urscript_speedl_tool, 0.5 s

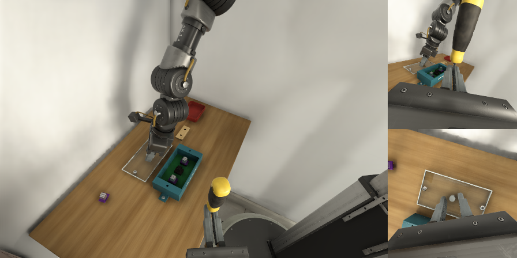R -95 561 395, -33 94 -2, -7 0 100, 28. L 78 433 164, -7 0 100, 100 0 7, 5. Camera 1326, 7 73 68, 100 -10 0

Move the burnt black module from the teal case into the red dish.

speedl(in_tool([0.004, -0.017, -0.069, -0.18, -0.14, 0.61]), a=5) # right
rq_move(191) # right
speedl(in_tool([0.000, 0.000, 0.000, 0.00, 0.00, 0.00]), a=5) # left
rq_move(255) # left
